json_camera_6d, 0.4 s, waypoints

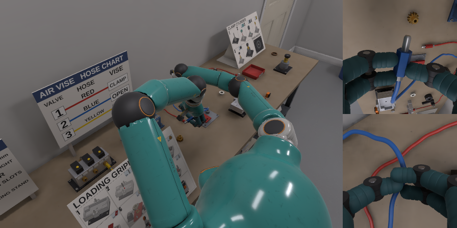R -5 -120 1360, -23 41 88, 92 -19 33, 0, tips 0 -5 130, 12 -1 129, -12 7 131. L 82 22 950, 3 47 88, -71 -61 35, 7, tips 0 14 130, 12 -10 130, -12 -10 131. Base. Camera 884, -1 -74 -67
{"right": {"position": [-0.005, -0.120, 1.360], "rotation": [-0.308, -0.892, 0.332, 0.923, -0.194, 0.333], "gripper": 0.000, "thumb": [0.000, -0.005, 0.130], "index": [0.012, -0.001, 0.129], "middle": [-0.012, 0.007, 0.131]}, "left": {"position": [0.082, 0.022, 0.950], "rotation": [-0.703, 0.636, -0.318, -0.711, -0.612, 0.346], "gripper": 0.007, "thumb": [0.000, 0.014, 0.130], "index": [0.012, -0.010, 0.130], "middle": [-0.012, -0.010, 0.131]}, "base": [0.000, 0.000, 0.000]}

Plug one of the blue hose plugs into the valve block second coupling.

{"right": {"position": [0.045, -0.221, 1.262], "rotation": [-0.151, -0.948, 0.279, 0.956, -0.068, 0.286], "gripper": 0.000, "thumb": [0.000, 0.004, 0.123], "index": [0.012, -0.005, 0.126], "middle": [-0.012, -0.002, 0.126]}, "left": {"position": [0.024, -0.036, 0.923], "rotation": [-0.792, 0.439, -0.424, -0.604, -0.661, 0.445], "gripper": 0.000, "thumb": [0.000, -0.002, 0.119], "index": [0.012, 0.004, 0.122], "middle": [-0.012, 0.004, 0.122]}, "base": [0.000, 0.000, 0.000]}
